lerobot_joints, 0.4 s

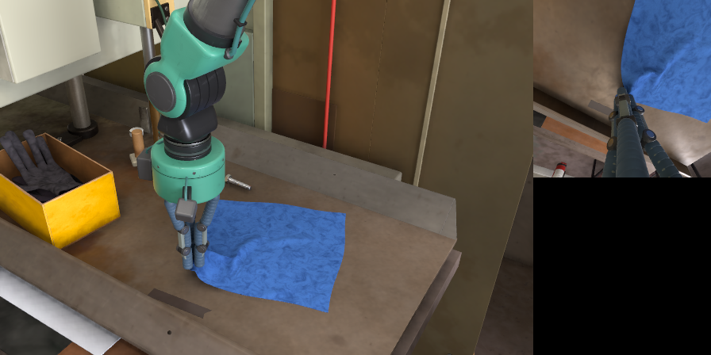R joints 48 26 31 90 1 30 6, 503 -517 38, 4 -2 -100, -82 -57 -2, 5. Torso joints 280. Camera 527 153 610, -17 -82 -54, -98 21 0
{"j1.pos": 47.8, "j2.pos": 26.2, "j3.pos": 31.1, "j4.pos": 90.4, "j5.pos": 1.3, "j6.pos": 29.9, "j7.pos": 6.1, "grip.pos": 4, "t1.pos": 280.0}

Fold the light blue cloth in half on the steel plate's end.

{"j1.pos": 53.8, "j2.pos": 15.4, "j3.pos": 34.0, "j4.pos": 100.0, "j5.pos": 9.5, "j6.pos": 23.7, "j7.pos": -6.6, "grip.pos": 5, "t1.pos": 280.0}
